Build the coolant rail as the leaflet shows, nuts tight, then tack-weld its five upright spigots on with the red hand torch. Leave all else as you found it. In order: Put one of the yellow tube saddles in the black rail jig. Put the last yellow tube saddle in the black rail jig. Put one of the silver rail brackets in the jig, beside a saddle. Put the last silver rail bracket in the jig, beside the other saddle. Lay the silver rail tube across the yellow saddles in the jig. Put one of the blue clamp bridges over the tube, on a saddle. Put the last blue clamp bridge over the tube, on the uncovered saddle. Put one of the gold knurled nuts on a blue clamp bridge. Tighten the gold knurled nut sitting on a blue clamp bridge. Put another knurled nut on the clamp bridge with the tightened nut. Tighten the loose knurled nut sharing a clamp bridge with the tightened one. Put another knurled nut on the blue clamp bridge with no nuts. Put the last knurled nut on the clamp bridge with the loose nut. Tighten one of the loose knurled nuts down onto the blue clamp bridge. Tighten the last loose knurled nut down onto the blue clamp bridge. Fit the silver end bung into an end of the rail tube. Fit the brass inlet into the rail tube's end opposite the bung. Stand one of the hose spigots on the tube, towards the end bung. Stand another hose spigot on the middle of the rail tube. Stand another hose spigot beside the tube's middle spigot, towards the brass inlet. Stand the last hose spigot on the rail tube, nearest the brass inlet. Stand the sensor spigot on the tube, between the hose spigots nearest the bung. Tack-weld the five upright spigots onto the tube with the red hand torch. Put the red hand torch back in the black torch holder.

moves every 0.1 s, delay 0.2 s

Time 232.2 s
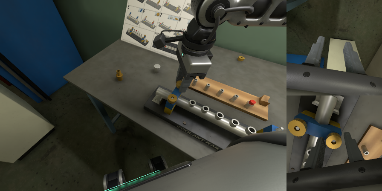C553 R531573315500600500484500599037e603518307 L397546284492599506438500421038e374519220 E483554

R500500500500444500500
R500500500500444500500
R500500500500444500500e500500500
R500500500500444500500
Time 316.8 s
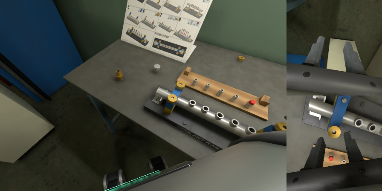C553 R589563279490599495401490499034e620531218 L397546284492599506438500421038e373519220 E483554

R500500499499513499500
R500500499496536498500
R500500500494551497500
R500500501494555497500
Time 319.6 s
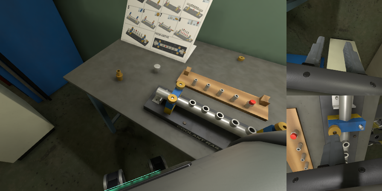C553 R589563279489599495453490412000e616515213 L397546284492599506438500421038e373519220 E483554

R500500500
hold
hold
hold
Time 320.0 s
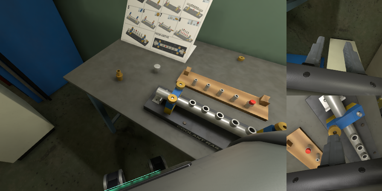C553 R589563279490599495423489437000e614510213 L397546284492599506438500421038e374519220 E483554

R500500500500500501536
hold
R500500500500500500500
hold
R500500500500496500500
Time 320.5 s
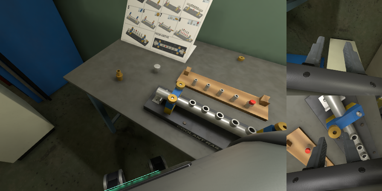C553 R589563279489599495423488437036e614510213 L397546284492599506438500421038e374519220 E483554

R500500500502476501500
R500500500505455503500e507521503
R500501500506446503500
R501501500506445503500e507524505
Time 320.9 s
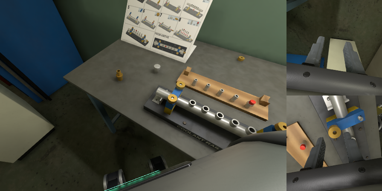C553 R589563279490599494442489419036e615512213 L397546284492599506438500421038e374519220 E483554

R500500500506445503500
R500500500506445503500e505520506
R500500500506444503500
R500500500506444503500
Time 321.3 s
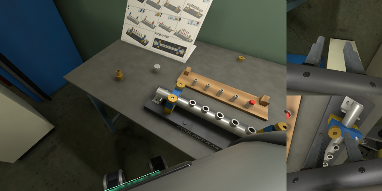C553 R589563279489599495522497403036e618522215 L397546284492599506438500421038e373519220 E483554

R500500500506445503500e502507504
R500500500506445503500e501500501
R500500500506444503500e500501501
R500500500506444503500e501498500
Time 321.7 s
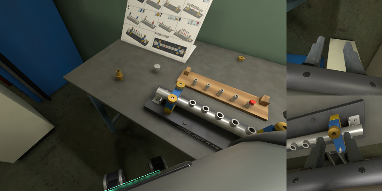C553 R589563279489599495588507453036e619528217 L397546284492599506438500421038e373519220 E483554

R500500500506444503500
R500500500506445503500e500500500
R500500500506445503500e500500499
R500500500506444503500e500498500
